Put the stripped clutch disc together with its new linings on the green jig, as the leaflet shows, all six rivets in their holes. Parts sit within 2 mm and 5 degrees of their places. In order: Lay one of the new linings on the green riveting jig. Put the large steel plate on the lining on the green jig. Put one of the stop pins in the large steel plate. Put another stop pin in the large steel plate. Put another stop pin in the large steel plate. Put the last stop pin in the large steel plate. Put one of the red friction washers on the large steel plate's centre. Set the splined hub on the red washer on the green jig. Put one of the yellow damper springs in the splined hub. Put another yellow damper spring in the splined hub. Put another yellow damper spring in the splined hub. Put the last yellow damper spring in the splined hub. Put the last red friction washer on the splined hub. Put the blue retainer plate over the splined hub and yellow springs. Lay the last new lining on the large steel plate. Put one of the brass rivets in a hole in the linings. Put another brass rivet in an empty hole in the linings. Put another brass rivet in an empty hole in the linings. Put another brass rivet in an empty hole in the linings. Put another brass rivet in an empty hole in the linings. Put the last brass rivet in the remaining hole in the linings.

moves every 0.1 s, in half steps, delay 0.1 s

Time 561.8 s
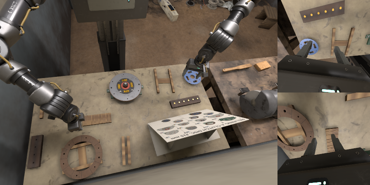C563 R440698295500600501474499596049e398594323 L599680373500600500401500512075e629580416

R492542441 L573564574500450500500
R495542469 L569568574500452500500
R499530492 L558570562500460500500
R500512498 L545566549500472500500
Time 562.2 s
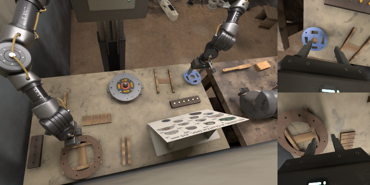C563 R438706281501600501475499597049e409601323 L614694389500600500403500477075e633587433

L527558529500484500500
L514546516
L504526504
L500510500
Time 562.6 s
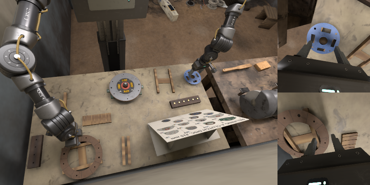C563 R438707281500600500475500597049e410603324 L620706396500600500407500464075e633591436

L500500498498500498500
hold
hold
hold
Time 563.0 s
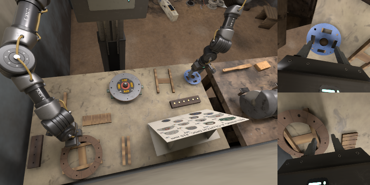C563 R438707281500600500475500597049e410603324 L621707396501600500407500464075e633592436

hold
hold
L498498500
hold
hold
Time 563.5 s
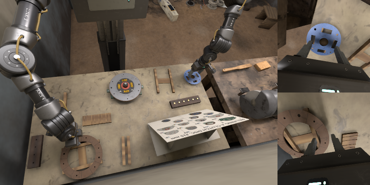C563 R438708281500600500475500597049e410603324 L621707396501600500407500464075e633592436

hold
L500514498
L502528496
L500534498
